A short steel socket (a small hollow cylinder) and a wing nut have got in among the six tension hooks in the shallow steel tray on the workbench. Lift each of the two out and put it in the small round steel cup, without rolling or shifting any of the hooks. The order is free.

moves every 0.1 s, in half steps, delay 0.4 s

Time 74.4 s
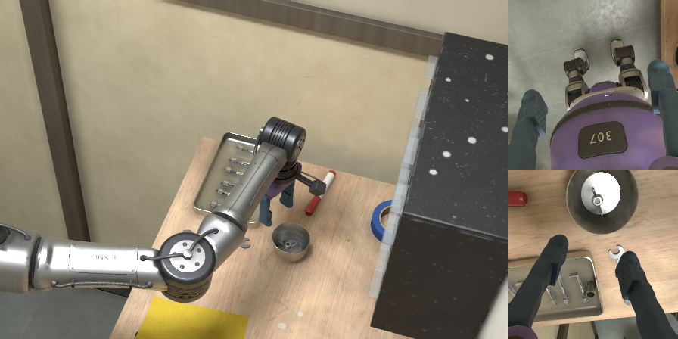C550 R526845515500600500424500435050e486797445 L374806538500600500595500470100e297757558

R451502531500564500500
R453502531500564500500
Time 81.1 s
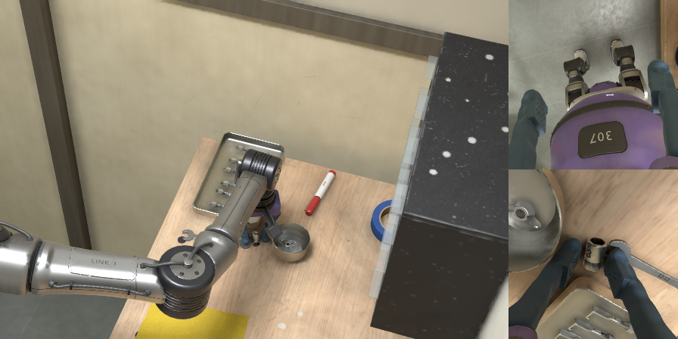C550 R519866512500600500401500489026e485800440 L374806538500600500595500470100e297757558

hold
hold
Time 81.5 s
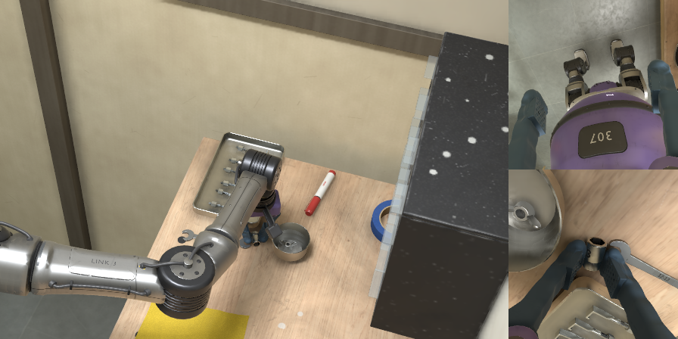C550 R519866512500600500401500489016e485800440 L374806538500600500595500470100e297757558

R500486500
R500468500
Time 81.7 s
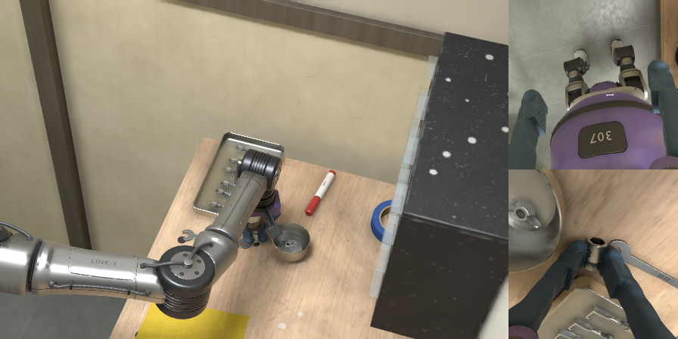C550 R519866512500600500401500489015e485800440 L374806538500600500595500470100e297757558

R500448500
R502434498
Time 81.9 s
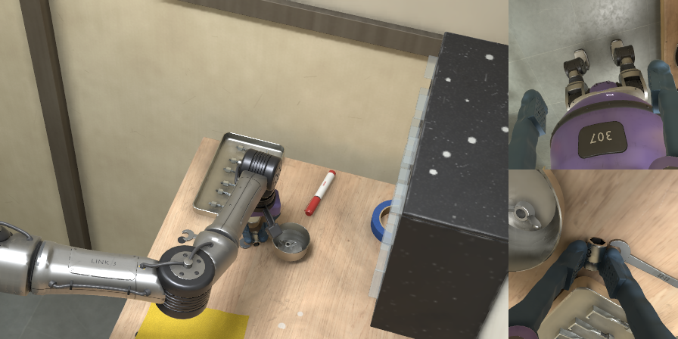C550 R519866512500600500401500489014e485800440 L374806538500600500595500470100e297757558

R520434491496506499500
R539442486490512501500
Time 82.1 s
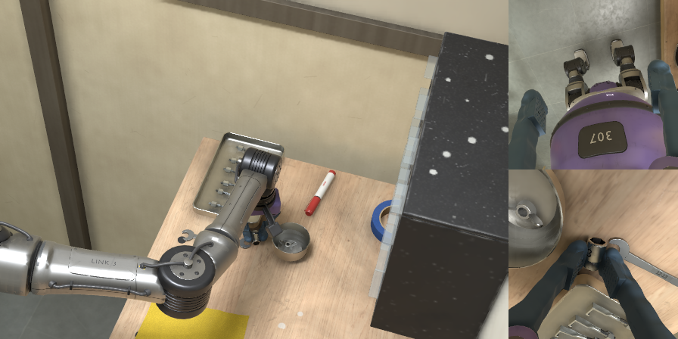C550 R519863512500600500401500489013e485799440 L375806538500600500595500470100e297757558

R558468478484520502500
R569492472480524499500
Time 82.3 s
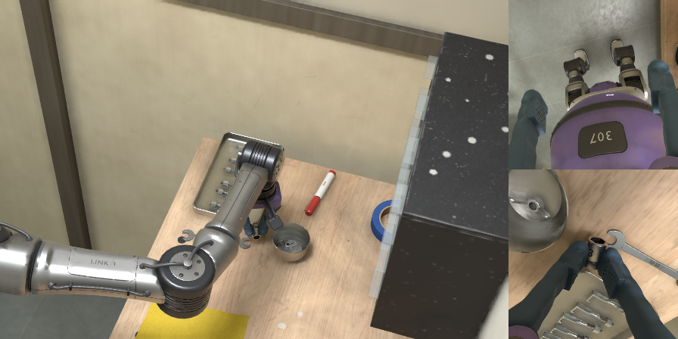C550 R519856512500600500401500489013e485797439 L374806538500600500595500470100e297757558

R562502475480520497500
R547502481484514498500
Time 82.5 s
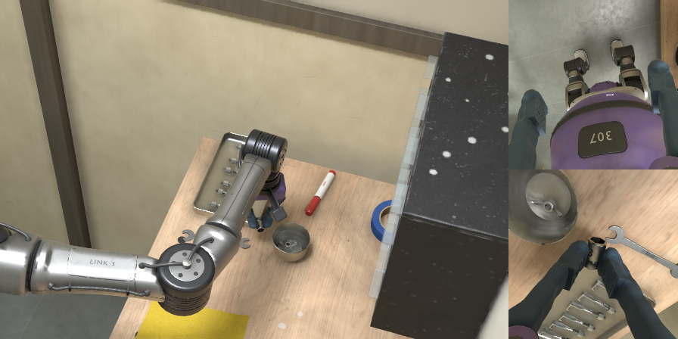C550 R523849510500600497400499493012e485797442 L374806538500600500595500470100e297757558

R524502489492508499500
hold
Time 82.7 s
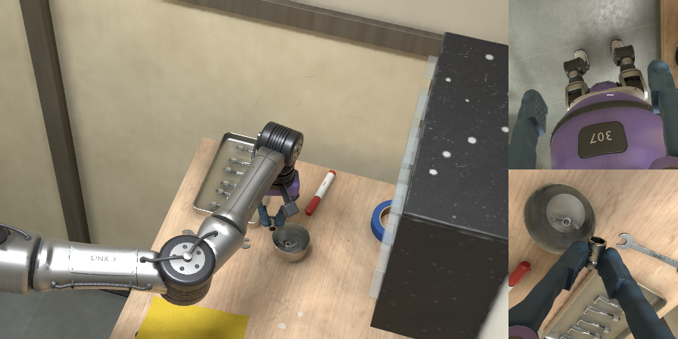C550 R530848507498599490400499503012e485798448 L374806538500600500595500470100e297757558

hold
R500500498
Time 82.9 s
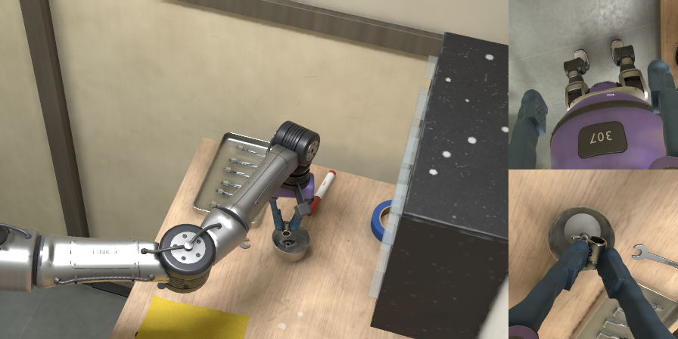C550 R536848505498599484400499508012e485798453 L375806538500600500595500470100e297757558

hold
hold
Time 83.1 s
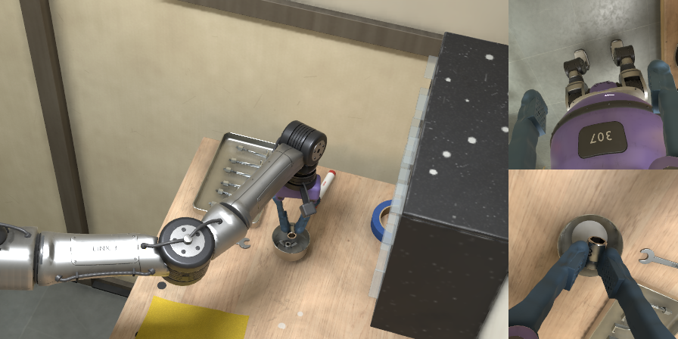C550 R537848505498599483400500510012e485798454 L374806538500600500595500470100e297757558

R500518498
R499534494
